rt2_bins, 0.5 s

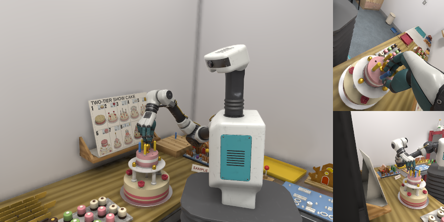R 389 -245 256, -5 7 -100, 14 99 6, 13, tips 15 33 124, 24 64 126, 6 57 124, -10 42 56, -22 41 51. Base. Camera 69 837 691, 21 -95 -25, -97 -23 4

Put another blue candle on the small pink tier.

0 126 128 134 124 119 128 203 128 128 129 128 125 128 128 128 128 128 129 133 129 127 132 128 128 128
